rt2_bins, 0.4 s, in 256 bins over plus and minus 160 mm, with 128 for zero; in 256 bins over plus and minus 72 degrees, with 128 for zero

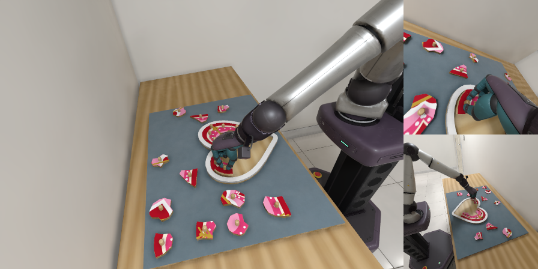R 574 84 54, 1 -1 -100, 80 -60 1, 2, tips 16 34 125, 16 56 126, 7 45 64, -10 42 58, -22 41 53. Base. Camera 673 514 561, -7 -76 -64, -98 18 -11

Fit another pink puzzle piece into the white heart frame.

0 128 128 123 129 130 127 255 128 128 128 128 128 128 128 128 128 128 128 128 128 128 128 128 128 128
